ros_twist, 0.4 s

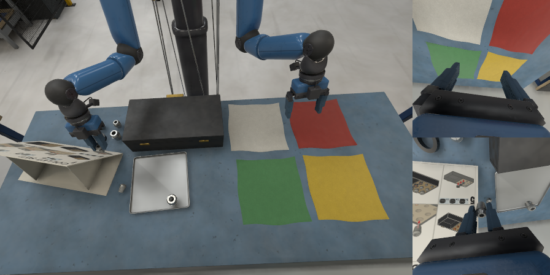R 484 -364 177, 31 1 -95, -1 100 1, 25. L 446 382 228, 32 11 -94, -2 99 11, 94. Base. Camera 806 29 788, -46 0 -89, 8 100 -4

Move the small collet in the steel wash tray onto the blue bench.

right_twist: {linear: {x: -0.127, y: -0.192, z: 0.000}, angular: {x: 0.00, y: 0.00, z: 0.00}}
right_gripper: {position: 0.000}
left_twist: {linear: {x: 0.000, y: 0.000, z: 0.000}, angular: {x: 0.00, y: 0.00, z: 0.00}}
left_gripper: {position: 0.094}
cmd_vel: {linear: {x: 0.000, y: 0.000}, angular: {z: 0.000}}
